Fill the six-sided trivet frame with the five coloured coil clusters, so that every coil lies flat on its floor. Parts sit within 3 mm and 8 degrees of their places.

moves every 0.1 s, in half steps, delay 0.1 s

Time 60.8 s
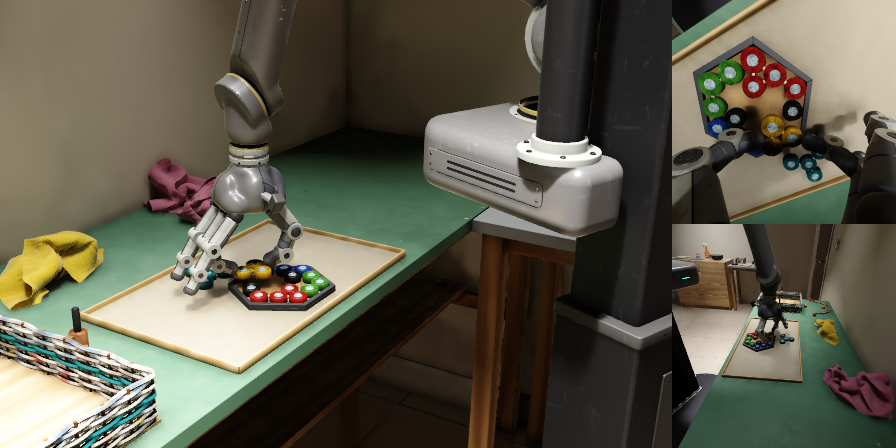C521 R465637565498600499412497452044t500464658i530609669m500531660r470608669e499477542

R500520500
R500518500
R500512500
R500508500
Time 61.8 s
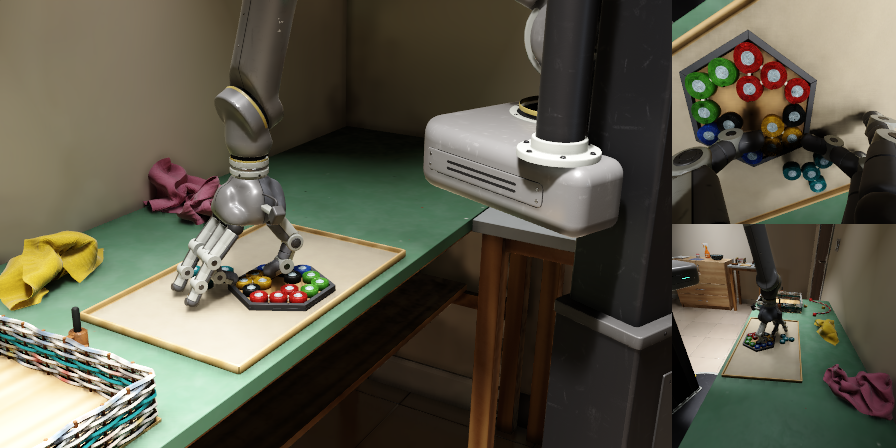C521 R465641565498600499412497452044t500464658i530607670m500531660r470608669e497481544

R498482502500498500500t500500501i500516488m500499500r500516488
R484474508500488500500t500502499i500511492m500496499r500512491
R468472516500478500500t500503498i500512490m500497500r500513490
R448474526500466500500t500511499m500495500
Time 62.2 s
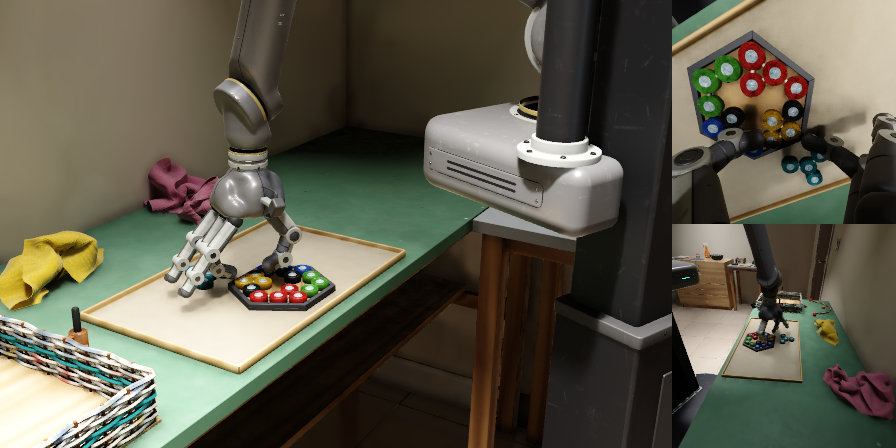C521 R463638566497600499414497449044t500463659i530619662m500531660r470619662e499478543

R434478536500458500500i500503497m500496501
R434490536500458500500t500506500m500495500
R442504532500462500500t500503500m500496500e482534516
R456510524500472500500t500502500e484532512
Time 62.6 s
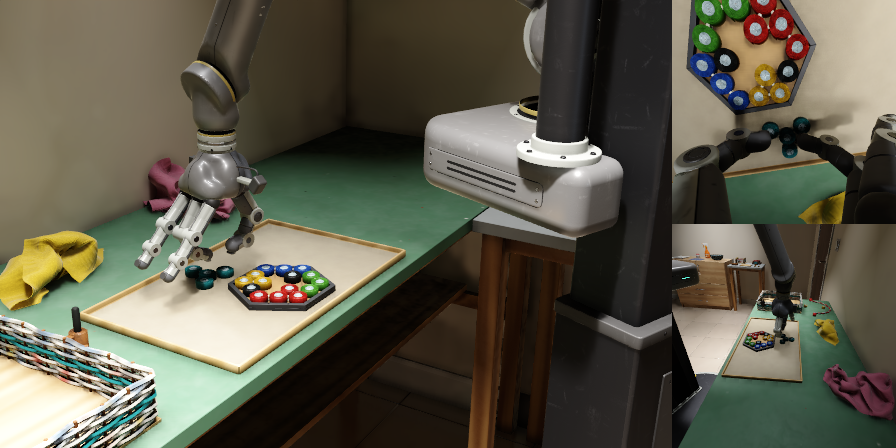C521 R450633572498600498433497426029t500473658i530621661m500526660r470625657e498481546

R470510514500482500500t500502500
R484510508500490502500t500500499i500503498m500497499r500499501
R492510504500496502500t500501499i500504496m500499500r500500499
R498510502t500501499i500502498m500497499r500499501
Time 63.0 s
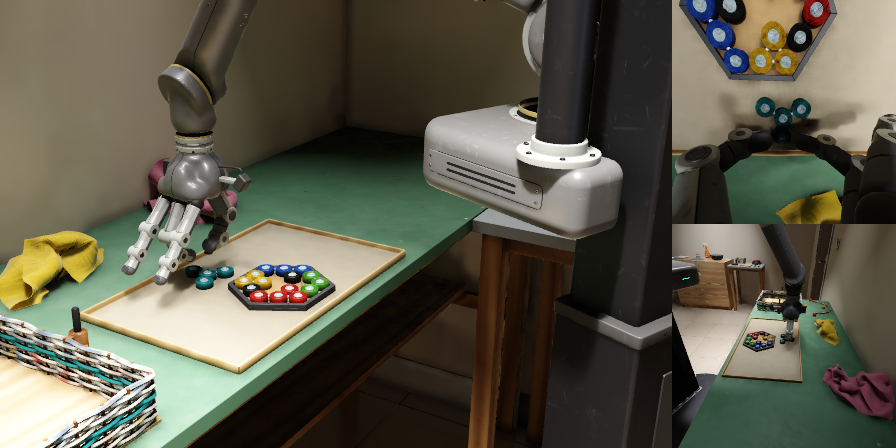C521 R443636576499600497446497416025t500474658i530622660m500523660r470625657e495487549

R500508500t500501500i500502498m500501501r500501499
R500504500
R500502500r500502498
Rr500502498
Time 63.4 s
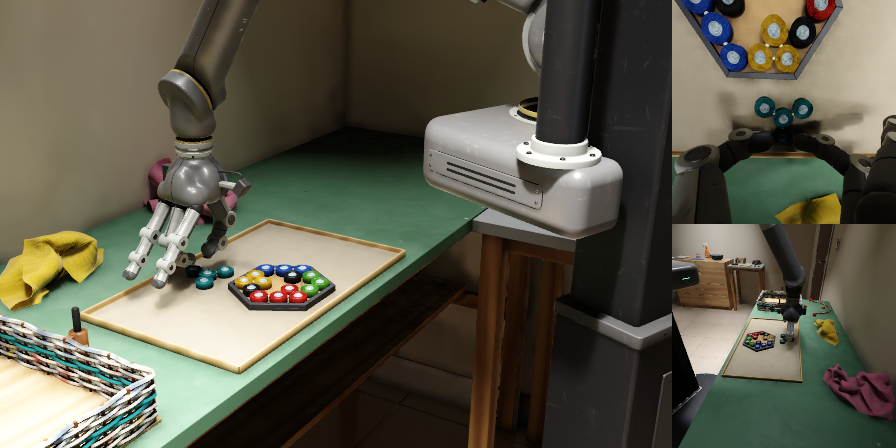C521 R443637576499600497446497416024t500475658i530624657m500522660r470623659e494488549

hold
R500500500r500503497
R502508498
R502520498
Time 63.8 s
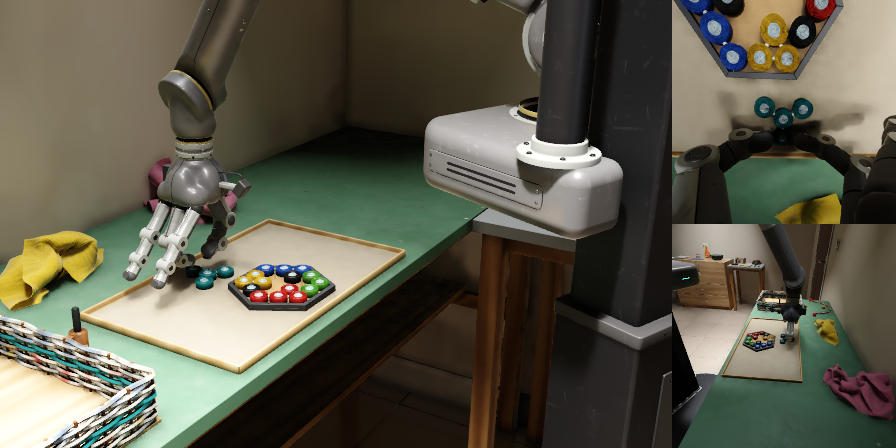C521 R443638576498600498446497416024t500475658i530625657m500522660r470623659e494488550

R502522500
R500516500
R500510500
R500506500
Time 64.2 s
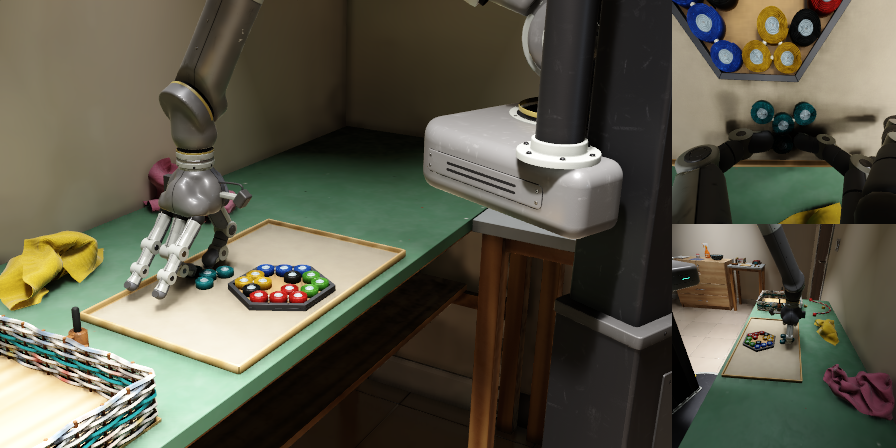C521 R443642576498600497446497416024t500475658i530625657m500522660r470622659e493491550

R502504500
hold
hold
Rt500504500m500495500r500502498
Rt500505500
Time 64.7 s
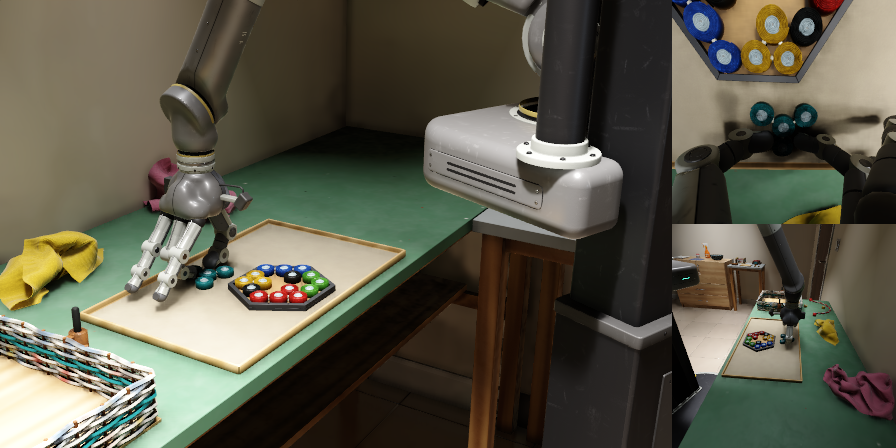C521 R443643576498600498446497416024t500475658i530625657m500522660r470622659e492492551

Rm500495500
Rt500504500m500495500r500503497
Rt500499500m500499499
Rt500500499i500497503m500496498r500502498
